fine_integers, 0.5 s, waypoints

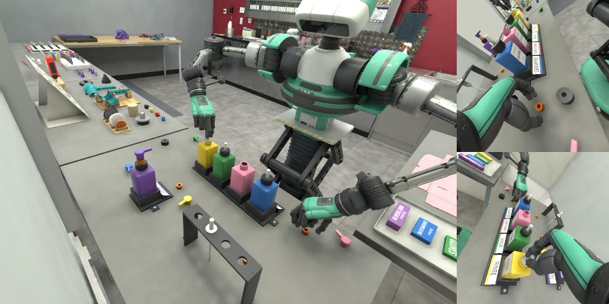R 433 -176 172, -2 7 -100, 35 94 6, 1, tips 15 37 125, 24 52 126, 7 54 126, -10 42 58, -21 41 53. L 388 254 35, 0 0 -100, -34 94 0, 43, tips 15 -18 124, 24 -75 126, 6 -75 125, -10 -40 66, -21 -39 60. Base. Camera 901 392 561, -61 -59 -53, -73 68 8
43269,-17585,17197,-5498,-30599,-1079,93,1519,3683,12472,2370,5175,12614,671,5376,12563,-961,4163,5811,-2131,4101,5297,38762,25392,3548,-5374,30920,-69,4281,1452,-1756,12442,2385,-7534,12555,639,-7541,12528,-999,-4047,6634,-2084,-3922,5971,0,0,0

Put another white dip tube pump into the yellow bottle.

43269,-17585,17197,-5501,-30607,-1083,497,1537,3422,12494,2326,5423,12619,687,5627,12592,-974,4110,5864,-2101,4103,5295,38762,25392,2148,-5373,30923,-71,2670,1458,-2590,12447,2387,-6485,12559,637,-6668,12531,-1007,-4069,6629,-2079,-3939,5913,25,37,-2
